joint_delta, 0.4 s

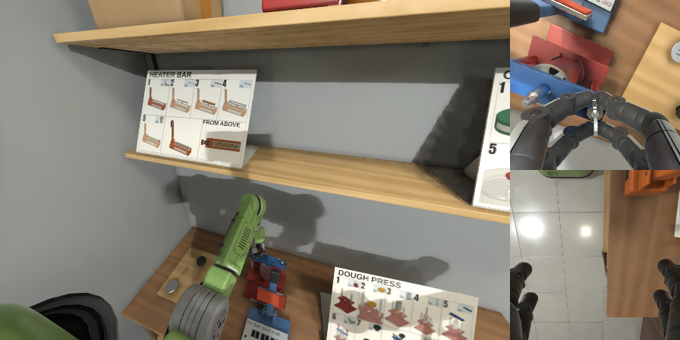R joints 70 -20 87 45 119 149 47, 219 -582 233, 0 0 -100, 100 3 0, 126, tips 18 -74 147, 18 74 147, -18 74 147, -18 -74 147. L joints -2 -5 83 30 128 138 62, 538 178 228, 0 0 -100, -38 93 0, 0, tips 19 6 145, 18 -8 146, -18 -6 145, -18 8 146. Torso joints 762. Base. Camera 118 27 874, 83 28 -49, 32 -95 0

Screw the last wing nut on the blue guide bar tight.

R500500505496497503497500i500500500m500500500 L500497534456517474067500t500486493i500523488m500519490r500477487 T498 B500500500
